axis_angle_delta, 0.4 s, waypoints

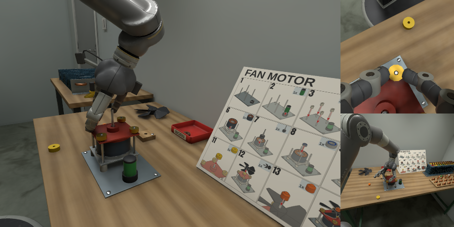R 416 -365 909, -34 33 -88, 64 77 4, 16, tips 0 -23 174, 30 113 166, 0 17 176, -30 114 165. Camera 223 -852 1111, 66 67 -33, 73 -69 5

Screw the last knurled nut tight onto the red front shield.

position: -0.1 0.0 0.1; rotation: -0.01 0.01 -1.00 9.6; gripper: 0.1; thumb: 0.0 3.6 -1.9; index: 0.0 -1.2 0.7; middle: 0.0 -5.0 -3.4; ring: 0.0 -1.3 0.8
